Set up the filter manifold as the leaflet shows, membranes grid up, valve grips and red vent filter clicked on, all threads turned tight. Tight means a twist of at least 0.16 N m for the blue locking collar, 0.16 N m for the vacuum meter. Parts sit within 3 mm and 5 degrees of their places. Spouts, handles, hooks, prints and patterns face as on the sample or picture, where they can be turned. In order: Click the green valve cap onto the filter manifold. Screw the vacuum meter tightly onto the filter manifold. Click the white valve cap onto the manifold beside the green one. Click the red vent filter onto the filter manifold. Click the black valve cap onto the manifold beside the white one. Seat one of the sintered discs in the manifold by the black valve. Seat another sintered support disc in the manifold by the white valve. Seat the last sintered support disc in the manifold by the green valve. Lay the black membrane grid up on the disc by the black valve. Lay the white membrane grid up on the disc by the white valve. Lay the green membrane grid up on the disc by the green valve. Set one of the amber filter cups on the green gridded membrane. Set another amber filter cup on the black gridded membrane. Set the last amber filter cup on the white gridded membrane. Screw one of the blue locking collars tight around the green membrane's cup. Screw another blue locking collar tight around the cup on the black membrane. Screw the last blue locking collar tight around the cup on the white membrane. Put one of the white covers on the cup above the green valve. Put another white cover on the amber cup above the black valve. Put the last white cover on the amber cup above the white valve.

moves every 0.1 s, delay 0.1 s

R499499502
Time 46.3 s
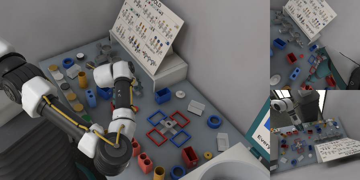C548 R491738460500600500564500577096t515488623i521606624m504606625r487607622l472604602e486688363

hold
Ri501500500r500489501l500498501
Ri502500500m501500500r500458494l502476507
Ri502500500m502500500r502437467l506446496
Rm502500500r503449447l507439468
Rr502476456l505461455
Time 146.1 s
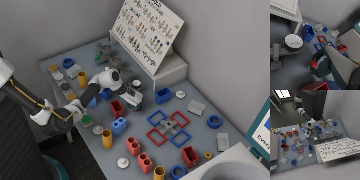C548 R502788485501600500598499482025t515525624i524565625m506565625r490540561l479540556e428735423

R493464508499491500500
R491462512499486500500r500501497l500500498
R488464516500483501500
R486467519500481501500l500501498
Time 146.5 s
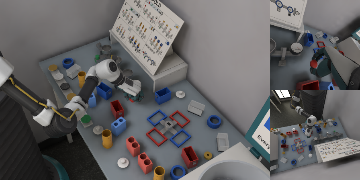C548 R499775488501600499600499496025t515525624i524565625m506565625r490540558l479540553e433729419

R485469520500480500500
R484471521500481500500r499501499
R484474521500482500500
R486479519500485501500r500501499l500501499
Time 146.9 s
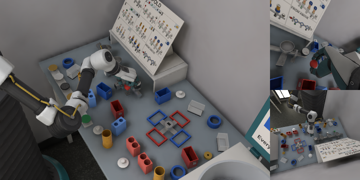C548 R493762497501600499597500524025t515525624i524565625m506565625r490541557l478541552e439723415

R490484514500489501500
R494490508500494500500
Rr499501499
R498499501501499500500
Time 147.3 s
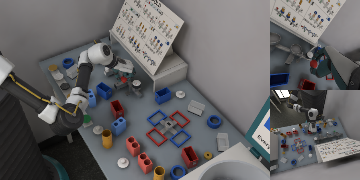C548 R490757502500600499593500537025t515525624i524565625m506565625r490542556l478542551e441721416

hold
hold
R499498501
B501500503
B504498513
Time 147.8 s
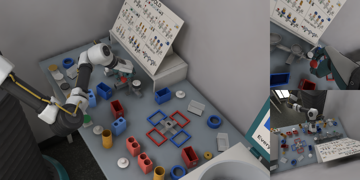C548 R489757502500600500593500538025t515525624i524565625m506565625r489543556l478542551e441721416

B509497528
B513495543
B517494556
B520493565
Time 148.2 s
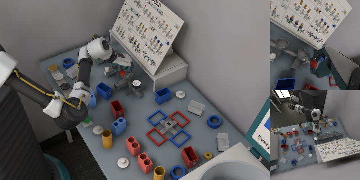C548 R487757515500600500590499544025t515525624i524565625m506565625r489543556l478542551e445721426

B522493571
B523493574
B523493574
B522493570
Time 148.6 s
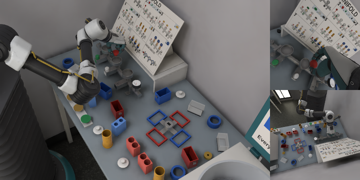C548 R476757552500600500579500562025t515525624i524565625m506565625r489543556l478542551e453721456

B520494563
B517494554
B512496540
B508497527
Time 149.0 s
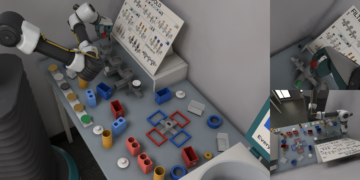C548 R459757585500600500566500575025t515525624i524565625m506565625r489543556l478542551e454721486

B504499513
hold
hold
hold
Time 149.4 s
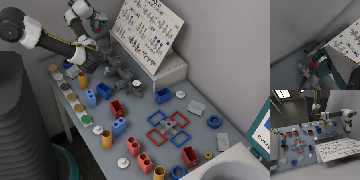C548 R453757592500600500562500579025t515525624i524565625m506565625r489543556l478542551e454721493

hold
hold
R498503502500497500500
R498508502500494500500t503515497
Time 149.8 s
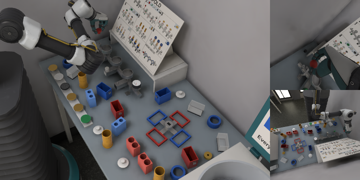C548 R454757592500600500562500579025t515525624i524565625m506565625r489543556l478542551e454721493

R497516502500491500500
R497522502500489500500
R498524502500492500500
R499521501
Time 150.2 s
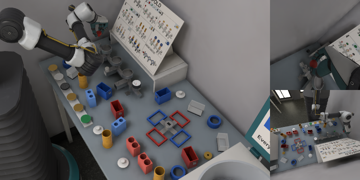C548 R453764593500600500552500585025t516525624i524565625m506565625r489543556l478542551e452723491

R499514501
R499506500
R499502500t501515497
hold
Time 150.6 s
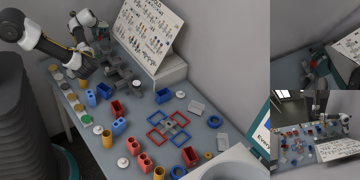C548 R453771593500600500550500587025t516525624i524565625m506565625r489543556l478542551e448727491

hold
hold
hold
R498501499
R497503499t500515496
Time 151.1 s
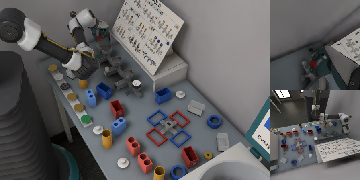C548 R453771593500600500550500587025t516525625i524565625m506565625r489543556l478542551e448727491

R498504499
R499503500
R499504500
R498504500
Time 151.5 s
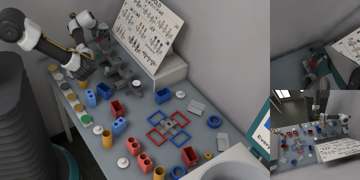C548 R453773593500600500550500587025t515525625i524565625m506565625r489543556l478542551e447729490

R499504499
R499504499
R499504499
R499504500
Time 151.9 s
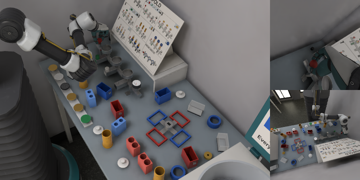C548 R453775593500600500550500587025t514526625i524565625m506565625r489543556l478542551e445730490

hold
hold
hold
Rt502511497i499494498m500495498
R499498500t501504499i500498499m500498499
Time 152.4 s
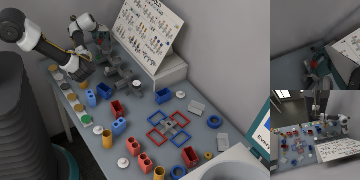C548 R453776593500600500550500587025t514525624i524565625m506565625r489543556l478542551e445731490

R498494499t500499500i500501500m500501500
R498489499t500497500i500503500m500503500
R498486499t500495500i500505500m500505500
R499487500t500495500i500506500m500506500r500499504l500498504
